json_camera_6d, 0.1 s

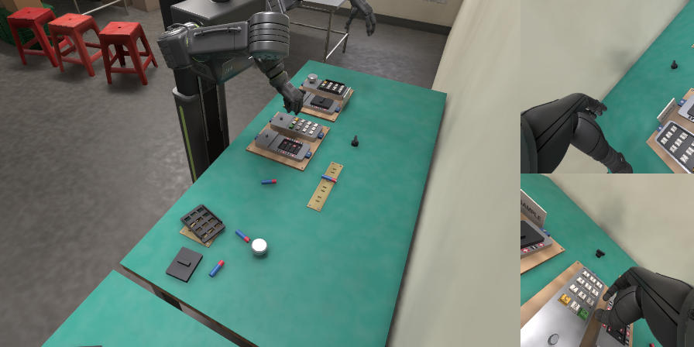R 116 -222 1137, 1 71 70, 87 34 -36, 7, tips 13 25 104, 13 54 105, 5 36 62, -8 34 55, -18 33 50. L 382 -560 1242, -1 70 72, -78 -45 43, 81, tips 13 10 103, 18 -89 104, 3 -90 105, -11 -90 102, -24 -88 86. Base. Camera 763, 0 -70 -72
{"right": {"position": [0.116, -0.222, 1.137], "rotation": [0.496, -0.617, 0.611, 0.868, 0.341, -0.360], "gripper": 0.007, "thumb": [0.013, 0.025, 0.104], "index": [0.013, 0.054, 0.105], "middle": [0.005, 0.036, 0.062], "ring": [-0.008, 0.034, 0.055], "little": [-0.018, 0.033, 0.050]}, "left": {"position": [0.382, -0.560, 1.242], "rotation": [-0.619, 0.560, -0.550, -0.785, -0.448, 0.428], "gripper": 0.081, "thumb": [0.013, 0.010, 0.103], "index": [0.018, -0.089, 0.104], "middle": [0.003, -0.090, 0.105], "ring": [-0.011, -0.090, 0.102], "little": [-0.024, -0.088, 0.086]}, "base": [0.000, 0.000, 0.000]}

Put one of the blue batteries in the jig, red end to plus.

{"right": {"position": [0.117, -0.221, 1.137], "rotation": [0.496, -0.617, 0.611, 0.868, 0.341, -0.361], "gripper": 0.008, "thumb": [0.013, 0.025, 0.104], "index": [0.013, 0.054, 0.105], "middle": [0.005, 0.037, 0.062], "ring": [-0.008, 0.034, 0.055], "little": [-0.018, 0.033, 0.050]}, "left": {"position": [0.383, -0.559, 1.241], "rotation": [-0.620, 0.561, -0.549, -0.785, -0.449, 0.426], "gripper": 0.081, "thumb": [0.013, 0.010, 0.103], "index": [0.018, -0.089, 0.104], "middle": [0.003, -0.090, 0.105], "ring": [-0.011, -0.090, 0.102], "little": [-0.024, -0.088, 0.086]}, "base": [-0.016, 0.007, -0.036]}
